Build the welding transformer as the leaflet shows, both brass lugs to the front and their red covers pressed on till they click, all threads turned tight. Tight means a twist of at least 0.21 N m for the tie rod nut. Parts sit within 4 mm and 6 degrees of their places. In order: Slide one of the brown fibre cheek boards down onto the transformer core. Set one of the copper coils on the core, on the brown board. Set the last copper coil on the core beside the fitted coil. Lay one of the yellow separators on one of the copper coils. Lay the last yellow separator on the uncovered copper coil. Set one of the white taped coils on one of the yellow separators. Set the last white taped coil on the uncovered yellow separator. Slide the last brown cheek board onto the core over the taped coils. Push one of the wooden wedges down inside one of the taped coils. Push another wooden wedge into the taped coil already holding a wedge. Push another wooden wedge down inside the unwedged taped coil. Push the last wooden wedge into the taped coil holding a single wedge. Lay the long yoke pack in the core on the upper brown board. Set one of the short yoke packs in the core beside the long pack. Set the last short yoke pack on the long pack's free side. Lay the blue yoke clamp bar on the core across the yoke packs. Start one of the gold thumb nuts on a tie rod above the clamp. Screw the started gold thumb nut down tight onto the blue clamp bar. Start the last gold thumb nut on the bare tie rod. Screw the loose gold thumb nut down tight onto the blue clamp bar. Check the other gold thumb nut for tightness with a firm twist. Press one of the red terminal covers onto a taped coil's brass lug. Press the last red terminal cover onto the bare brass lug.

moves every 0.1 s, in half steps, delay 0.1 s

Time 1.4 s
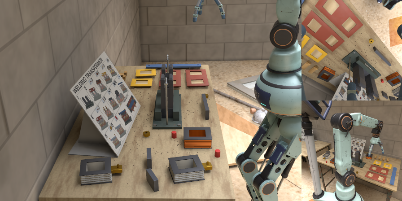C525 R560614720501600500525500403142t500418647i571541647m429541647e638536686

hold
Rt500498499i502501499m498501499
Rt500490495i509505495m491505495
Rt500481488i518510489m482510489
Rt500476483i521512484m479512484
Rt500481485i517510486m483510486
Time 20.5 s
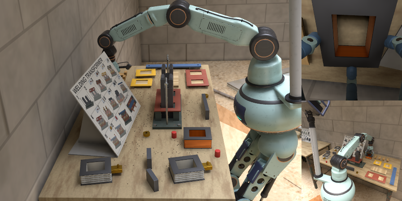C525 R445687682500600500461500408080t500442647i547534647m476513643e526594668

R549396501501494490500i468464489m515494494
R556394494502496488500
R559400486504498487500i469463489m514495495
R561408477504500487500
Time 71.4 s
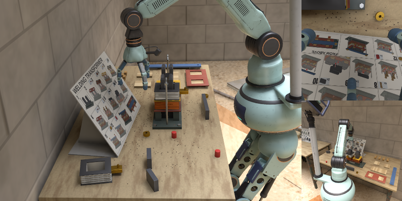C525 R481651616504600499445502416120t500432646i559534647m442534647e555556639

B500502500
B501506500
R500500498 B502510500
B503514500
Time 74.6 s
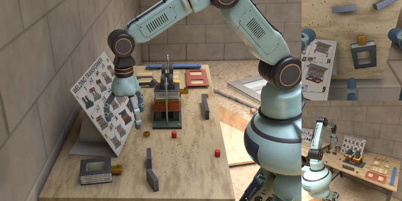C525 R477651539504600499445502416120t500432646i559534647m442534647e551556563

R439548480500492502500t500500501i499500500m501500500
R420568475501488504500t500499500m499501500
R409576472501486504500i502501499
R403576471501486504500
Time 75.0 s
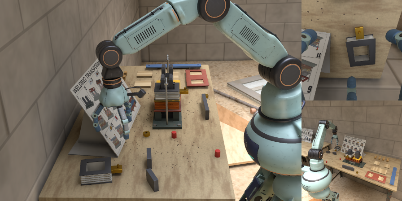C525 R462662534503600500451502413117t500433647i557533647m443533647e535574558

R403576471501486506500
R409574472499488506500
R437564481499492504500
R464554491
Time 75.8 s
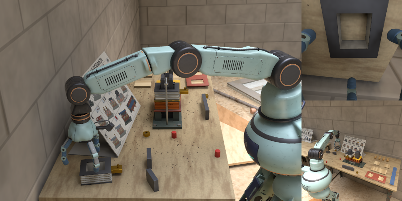C525 R439683527500600500460500408118t500433647i558533646m442534647e521607552

hold
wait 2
R498500500
hold
R500500500
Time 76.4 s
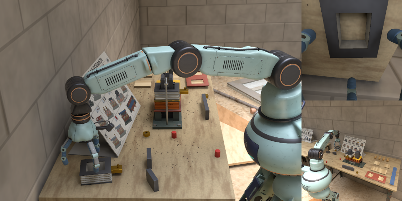C525 R439683527500600500460500408118t500433647i558533646m442534647e521607552

hold
hold
R497516496
R497532494
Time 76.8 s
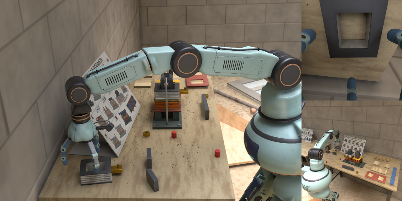C525 R439683527500600500460500408118t500433647i558533646m442534647e520608552

R497538496
R500530498
R500518500
hold
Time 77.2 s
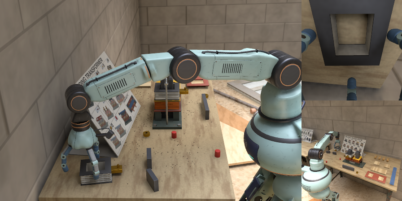C525 R439691527500600500460500408118t500433647i558533646m442534647e520612552

hold
R500500500
Rt500508500i494497500m505497500
Rt500514500i489494500m510494500
Ri489494500m510494500
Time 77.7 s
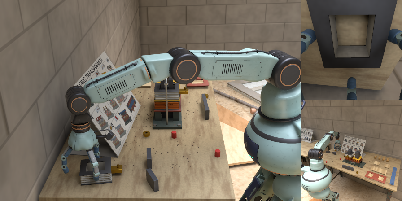C525 R438691527500600500460500408108t500439647i554531646m446531647e520612552

Rt500497500i500500501m510494500
Rt500495500m510494500
Rm510494500
Rt500509500i485491500m510494499
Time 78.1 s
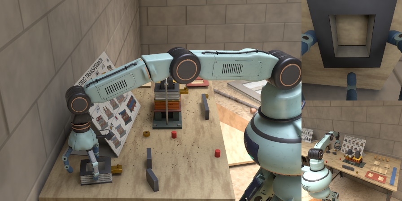C525 R438691527500600500460500408101t500435647i554532647m458524647e520612552

Rt500524499i470482496m521488495
Rt500532497i460477491m528484490
Ri463476492
Rt500534495i463471489m516491493
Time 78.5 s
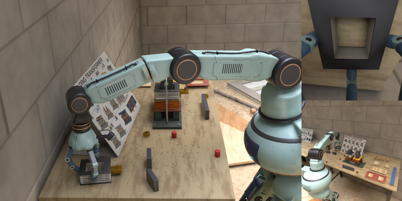C525 R439691527500600500460500408081t500441647i547533646m475514643e520612552

Rt500533495i465469489
Ri465468489
hold
Ri466467489m517492493
R500496500i467466489
R502484500
R502464502i468465489
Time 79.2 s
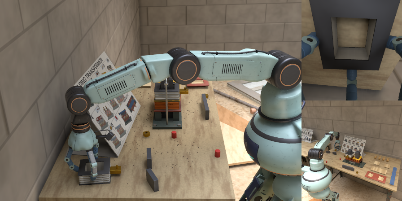C525 R438691527500600500460500408081t500442646i547534646m475515643e520612552

R509434507
R518412516i468464489m516493494
R534398527502502500500
R546400540502502498500
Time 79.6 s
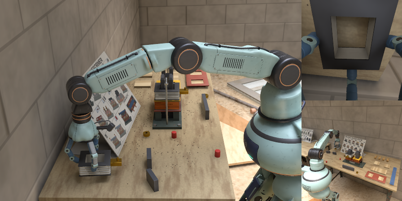C525 R441678529499600500460499408081t500442646i548533647m476515643e524595554

R553410549500502498500
R557422557499502496500
R559428560499504496500i467463488m514494495
R560434566
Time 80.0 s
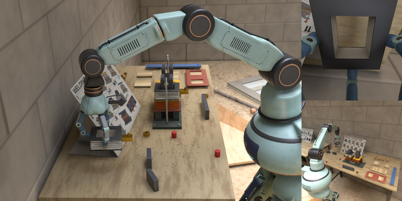C525 R451663538498600500458499409081t500442646i548532647m476515643e533577559

R561438572501504496500
R557442575501504496500
R554444579
R548448582501502496500
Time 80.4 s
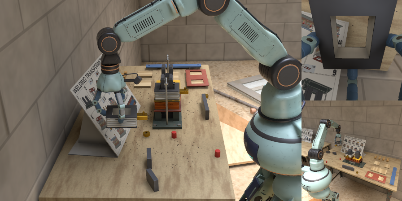C525 R465650556498600500455499410081t500442646i549532647m477515643e548557570

R545450587501504496500i467462488m512494496
R539452589499504496500
R535454592499504496500
R532458594501504496500
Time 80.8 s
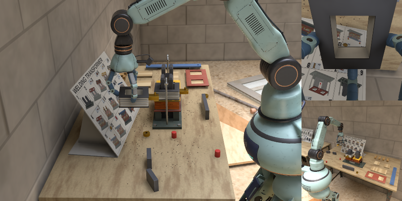C525 R473642572499600499453499411081t500441646i550532647m477515643e556551575

R530460599
R528464597502504498500i467462488m511495496
R528468599
R528472601501504496500
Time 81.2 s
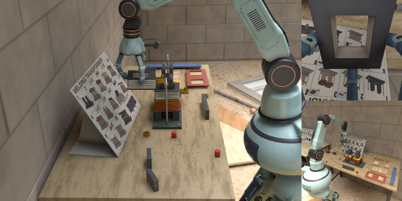C525 R480634596498600499451499413081t500442646i550531647m477515643e564547583

R528476601
R530480599502504498500
R534484598m510495497
R538486598500504498500
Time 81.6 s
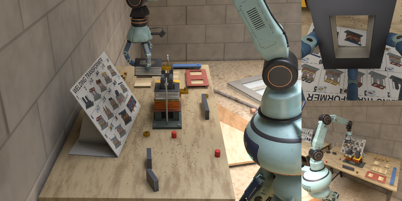C525 R485631616499600499449499414081t500442646i550531647m477515643e565546588

R540490597
R540494599501504496500
R542500595
R543504593
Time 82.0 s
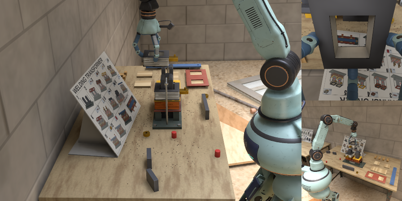C525 R495630640499600499446498416081t500442646i550531647m477515644e567547597

R542510583502502498500m509495497
R537518574
R525524547
R514524524
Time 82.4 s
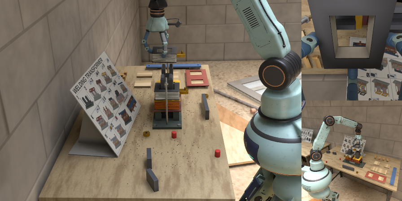C525 R503635657498600499445498416081t500441646i550531647m477515644e567549604

R507512507
hold
hold
hold
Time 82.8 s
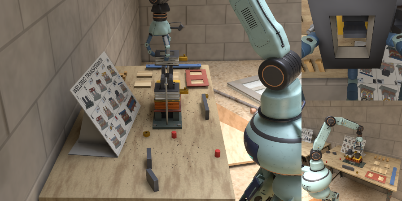C525 R504638659499600499445499416081t500441646i550531647m477515644e566549604

R500492498499500496500m508495497
hold
R499498496499500494500
R501504492499500490500
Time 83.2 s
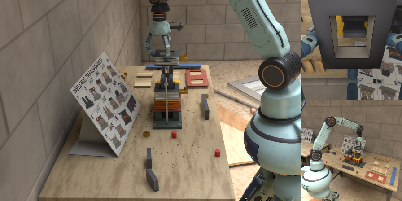C525 R504638659499600499445499416081t500441646i550531647m477515644e566550605

R501512492499500490500
R499516494
R499522496
R502528498
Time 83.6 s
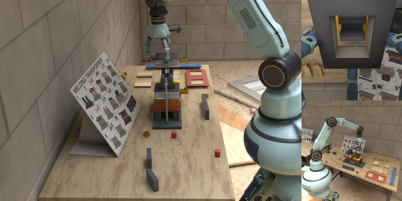C525 R504643658503600499445501416081t500441646i550531647m477515644e563552606

R502538500m507495497
R502550498
R502554498
R502554498
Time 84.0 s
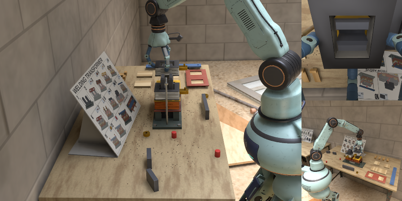C525 R504654658503600498445500416081t500441646i550531647m477515644e560554608

R502544500
R502530500
R500514498
Rm506496498
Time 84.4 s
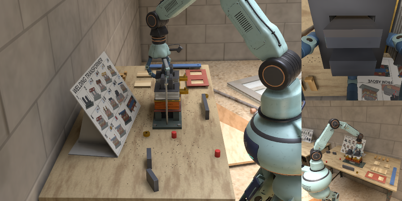C525 R504663658503600498445500416081t500441646i550531647m477515643e558557610

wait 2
R502492500
hold
R504492499
hold
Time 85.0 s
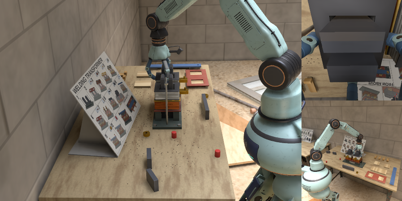C525 R504665658503600499445500416081t500441646i550531647m477515644e558557610

hold
hold
R502496500500500498500t501517499i480481497m503498499
Rt500501500i500500501m501500500
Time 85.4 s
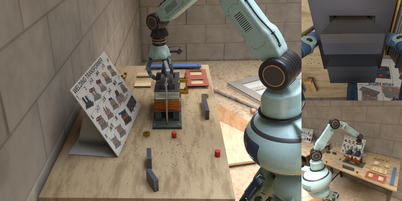C525 R504665658503600499445500416081t500441646i550532647m477515644e558557610

Rt500498500i502501500m498501500
Rt500496500i504501500m497502500
R500498498t500491500i509503500m484508501
Rt500485500i516506499m467518502
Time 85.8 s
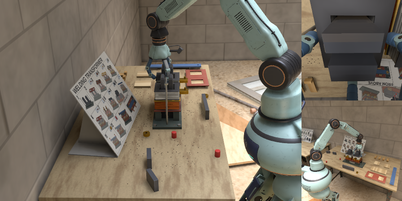C525 R504664658504600499446501416091t500436646i554534647m472518644e558557610

Rt500490500i512504499m470516502
Rt500499500i503500499
Rt500505500i498498499
R500502500t500505500i497498500m497501500
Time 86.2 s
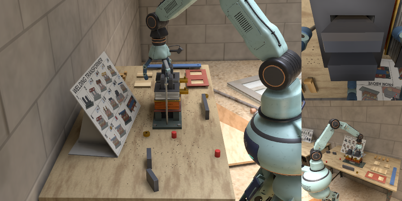C525 R504664658504600498446501416124t500428646i563537647m443533646e558557610

R498502500i496498500
hold
hold
hold
R500478500
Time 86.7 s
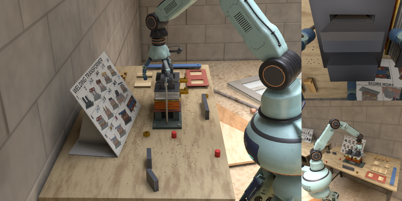C525 R504664658504600498445501416120t500432646i559534647m441534646e557557610

R502456500
R506446497
R512446496
R523436493
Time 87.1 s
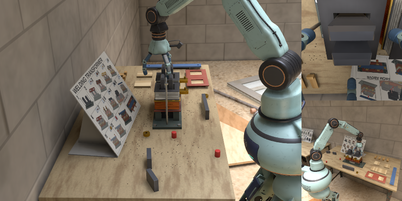C525 R505655657504600499445501416120t500432646i559534647m441534647e561553607

R533432489500500500500
R531442492
R520458495
R508480497
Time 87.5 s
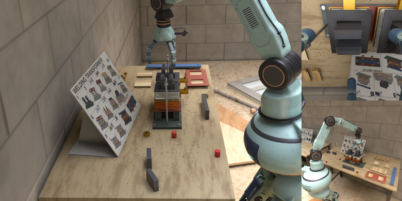C525 R510643656503600499445501416120t500432646i559534647m441534647e568548603

R502494500
hold
hold
hold
B499498500
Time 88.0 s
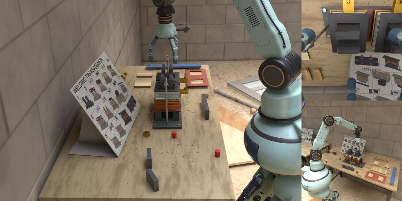C525 R511640655504600499445501416120t500432646i559534647m441534647e569547602

B498495500
B496490500
B494486500
B492482500
